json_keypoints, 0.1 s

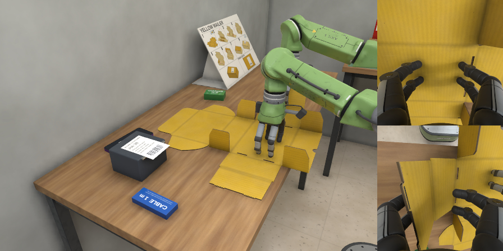R 524 -176 59, 0 20 -98, 0 98 20, 45, tips 18 -31 131, 18 30 131, -18 30 131, -18 -31 131. L 504 42 16, 1 0 -100, 1 100 0, 71, tips 18 43 146, 18 -44 145, -18 -43 145, -18 44 145. Base. Camera 322 805 512, 46 -75 -48, -87 -50 -5
{"right": {"points": [523.4, -200.0, 176.5, 523.8, -207.9, 52.5, 524.0, -144.5, 65.3], "thumb": [18.4, -30.9, 130.6], "index": [18.4, 29.8, 130.8], "middle": [-18.4, 29.8, 130.9], "ring": [-18.4, -31.0, 130.8]}, "left": {"points": [503.0, 42.8, 136.2, 504.2, 87.8, 16.0, 503.6, -3.1, 16.4], "thumb": [18.3, 43.2, 145.6], "index": [18.4, -43.7, 145.2], "middle": [-18.4, -42.6, 145.1], "ring": [-18.4, 44.0, 145.1]}, "base": [0.0, 0.0, 0.000]}

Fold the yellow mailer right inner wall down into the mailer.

{"right": {"points": [525.4, -171.3, 192.1, 525.1, -178.1, 68.2, 525.2, -116.1, 81.0], "thumb": [18.4, -29.4, 130.4], "index": [18.4, 29.9, 130.8], "middle": [-18.4, 30.0, 130.9], "ring": [-18.4, -30.4, 130.6]}, "left": {"points": [501.7, 44.9, 120.9, 501.5, 82.7, 0.9, 500.8, 7.1, 0.9], "thumb": [18.3, 43.1, 145.6], "index": [18.4, -34.8, 146.3], "middle": [-18.4, -42.3, 145.1], "ring": [-18.4, 31.9, 146.1]}, "base": [0.0, 0.1, 0.000]}
